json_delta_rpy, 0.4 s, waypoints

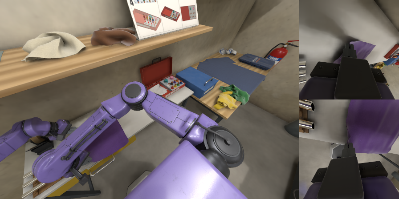R 388 127 48, 22 -12 -97, 41 -89 21, 2. L 585 129 46, 9 -46 -88, 21 -86 47, 2. Base. Head -38 48. Camera 112 -49 616, 53 -41 -74, -62 -79 0

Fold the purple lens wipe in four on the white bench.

{"right": {"position": {"x": 1.6, "y": 2.0, "z": -0.3}, "rotation": {"roll": 0.0, "pitch": 0.0, "yaw": -0.5}, "grip": 0.00}, "left": {"position": {"x": 2.3, "y": 2.6, "z": -0.1}, "rotation": {"roll": 0.7, "pitch": 0.1, "yaw": -0.5}, "grip": 0.00}, "base": {"forward": -0.1, "left": 0.0, "turn_left": 0.0}}
